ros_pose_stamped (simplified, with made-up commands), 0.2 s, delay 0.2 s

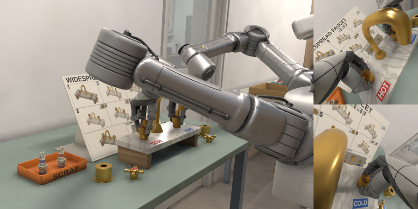R 558 -98 107, -1 1 -100, 91 -42 -1, 32, tips 14 25 134, 26 73 135, 7 73 135, -11 45 64. L 556 107 108, -1 2 -100, -90 43 1, 31, tips 15 -27 134, 26 -74 135, 7 -74 136, -11 -44 64. Base. Camera -113 996 428, 56 -80 -21, -81 -58 5
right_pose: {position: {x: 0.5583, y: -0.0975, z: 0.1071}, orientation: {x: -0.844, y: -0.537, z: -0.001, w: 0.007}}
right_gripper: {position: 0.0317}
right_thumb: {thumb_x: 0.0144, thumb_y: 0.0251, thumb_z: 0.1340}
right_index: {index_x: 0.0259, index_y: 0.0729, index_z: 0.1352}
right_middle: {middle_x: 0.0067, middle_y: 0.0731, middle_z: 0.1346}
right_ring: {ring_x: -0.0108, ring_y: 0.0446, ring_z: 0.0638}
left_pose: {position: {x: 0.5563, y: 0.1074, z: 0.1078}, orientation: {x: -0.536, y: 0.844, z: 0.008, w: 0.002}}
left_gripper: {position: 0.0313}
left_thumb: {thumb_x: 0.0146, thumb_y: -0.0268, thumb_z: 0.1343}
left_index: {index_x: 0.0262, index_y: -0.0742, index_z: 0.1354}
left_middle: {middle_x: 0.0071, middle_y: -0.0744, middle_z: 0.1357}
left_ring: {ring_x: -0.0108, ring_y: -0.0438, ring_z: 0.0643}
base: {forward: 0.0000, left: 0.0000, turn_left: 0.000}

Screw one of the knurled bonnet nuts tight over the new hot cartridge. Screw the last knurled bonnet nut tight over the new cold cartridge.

right_pose: {position: {x: 0.5585, y: -0.0957, z: 0.1076}, orientation: {x: -0.915, y: -0.404, z: -0.001, w: -0.002}}
right_gripper: {position: 0.0321}
right_thumb: {thumb_x: 0.0144, thumb_y: 0.0243, thumb_z: 0.1340}
right_index: {index_x: 0.0262, index_y: 0.0742, index_z: 0.1356}
right_middle: {middle_x: 0.0067, middle_y: 0.0737, middle_z: 0.1338}
right_ring: {ring_x: -0.0109, ring_y: 0.0438, ring_z: 0.0648}
left_pose: {position: {x: 0.5577, y: 0.1086, z: 0.1078}, orientation: {x: -0.404, y: 0.915, z: -0.002, w: -0.001}}
left_gripper: {position: 0.0310}
left_thumb: {thumb_x: 0.0146, thumb_y: -0.0258, thumb_z: 0.1343}
left_index: {index_x: 0.0262, index_y: -0.0734, index_z: 0.1354}
left_middle: {middle_x: 0.0072, middle_y: -0.0747, middle_z: 0.1348}
left_ring: {ring_x: -0.0108, ring_y: -0.0433, ring_z: 0.0653}
base: {forward: 0.0000, left: 0.0001, turn_left: 0.000}
